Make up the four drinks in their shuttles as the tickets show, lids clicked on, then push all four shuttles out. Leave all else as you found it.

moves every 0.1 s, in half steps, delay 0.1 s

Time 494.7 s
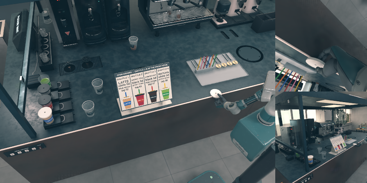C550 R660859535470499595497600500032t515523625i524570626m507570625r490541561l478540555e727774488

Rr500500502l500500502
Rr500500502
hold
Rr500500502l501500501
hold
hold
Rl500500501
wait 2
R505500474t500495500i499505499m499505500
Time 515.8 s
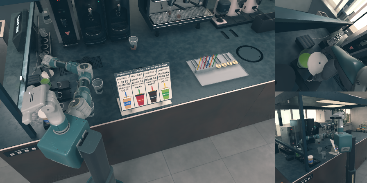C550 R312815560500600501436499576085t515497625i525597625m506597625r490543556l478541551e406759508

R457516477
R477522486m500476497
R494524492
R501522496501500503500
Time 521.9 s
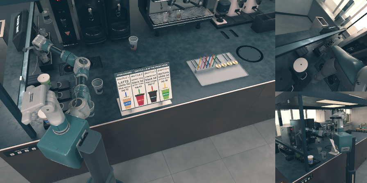C550 R314772559500600500435500576096t515488623i523602626m506606625r490541566l479539560e404747509

B490492496
B486489494
B482485492
B478481491
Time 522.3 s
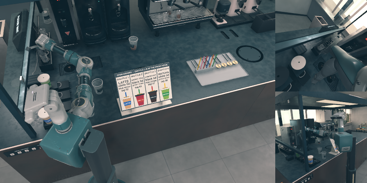C550 R322772563500600500436500577096t515488623i523602626m506606625r490541566l479539560e413747511

B474479489
B471476488
B468474486
B464471485
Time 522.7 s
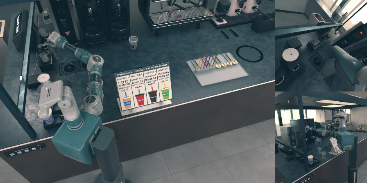C550 R339772570500600500439500579096t515488623i523602626m506606625r490541566l479539560e427747515

B461468484
B458466483
B455464481
B453462480
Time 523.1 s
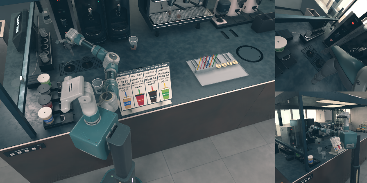C550 R373772581500600500443500582096t515488623i523602625m506606625r490541566l479539560e462747523

B451460479
B448458478
B446457478
B445456478
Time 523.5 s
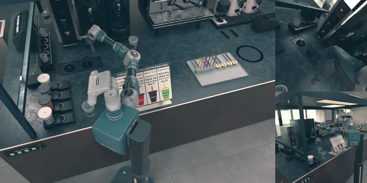C550 R408772591500600500448500585096t515488623i523602625m506606625r490541566l479539560e489747528

B444455477
B443454476
R499498496 B442454476
B442453476
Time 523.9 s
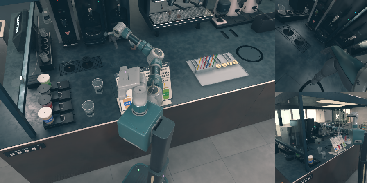C550 R452772601500600500454500589096t515488623i523602625m506606625r490541566l479539560e529747532

B442453476
B442454475
B442454476
B443454476
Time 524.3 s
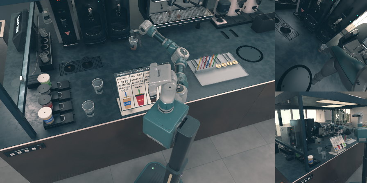C550 R499772608500600500461500592096t515488623i523602625m506606625r490541566l479539560e570747533

B444455477
B446457477
B448458478
B450459479
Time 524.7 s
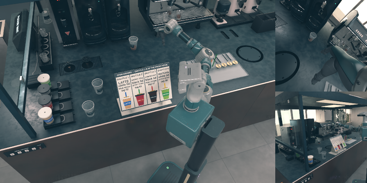C550 R545772611500600500467500594096t515488623i523602625m506606625r490541566l479539560e610747531

B451461480
B454463481
B457465482
B460467483
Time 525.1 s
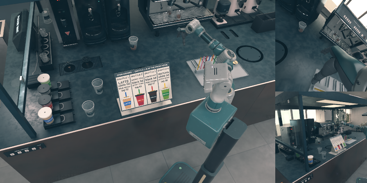C550 R585772611500600500473500596096t515488623i523602625m506606625r490541566l479539560e645747528

B462469485
B466472486
B469475487
B473478488
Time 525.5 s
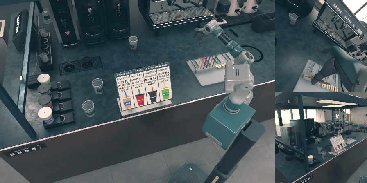C550 R619772609500600500478500598096t515488623i523602625m506606625r490541566l479539560e677747522

B477481490
B481484492
B484487494
B488490496
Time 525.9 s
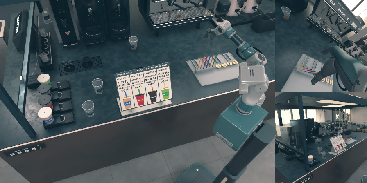C550 R636772608500600500481500598096t515488623i523603625m506606625r490541566l479539560e689747520

B492494497
B497497498
hold
hold
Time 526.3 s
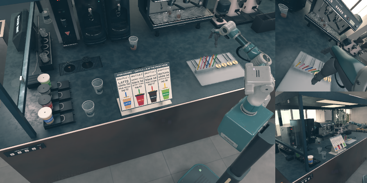C550 R643772607500600500482500598096t515488623i523603625m506606625r490541566l479539560e695747519

hold
hold
R509522499t500504502i501500500m500499500
R515550505500502500500t500510502i501495500m500493500
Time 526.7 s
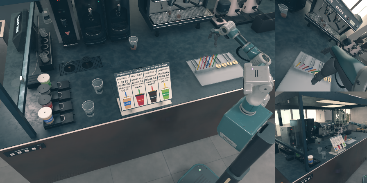C550 R642772607500600500482500598096t515488623i523603625m506606625r490541566l479539560e695747519

R522576510t500515501i500490500m500488500
R525590513500504500500m500488500
R527592514i500496498m500488500
R527586514502502501500i500494499m500488500
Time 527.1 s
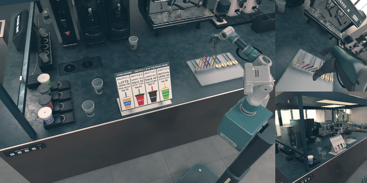C550 R647787610500600499483501599078t515501626i523592627m506596625r490541566l479539560e698752517

R524568510502502501500t500501498i500489500m500488500
R519548507t500507500i500488500m500488500
R512530502t500512500i500489500m501488500
R510518501t500512500i500488500m501488500
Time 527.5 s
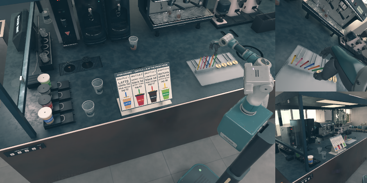C550 R652803613500600500485500599061t515506624i523582626m506581625r490541566l479539560e699756516

R504508499t500510500i500488500m500488500
Rt500510500i500487500m500490500
R499498496t500510500i500494500m500495500
Rt500511500i500495500m500497500
